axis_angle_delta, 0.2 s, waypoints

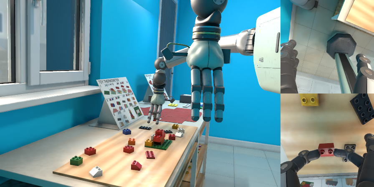R 478 -565 57, 1 0 -100, 25 97 0, 25, tips 0 -23 129, 23 84 142, 0 20 130, -23 89 140. L 395 289 279, 0 0 -100, 0 -100 0, 126, tips 0 76 145, 23 -74 147, 0 -74 147, -23 -74 147. Base. Camera 501 863 373, 6 -99 -12, -100 -6 5

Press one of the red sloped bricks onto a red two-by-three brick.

right position: 0.0 4.3 2.4; rotation: 0.01 0.00 1.00 10.5; gripper: 1.1; thumb: 0.0 1.9 -1.0; index: 0.0 -0.5 0.3; middle: 0.0 -3.0 -2.0; ring: 0.0 0.0 0.0
left position: 0.0 0.0 0.0; rotation: -0.62 -0.78 -0.01 0.1
base: 0.0 0.0 0.0
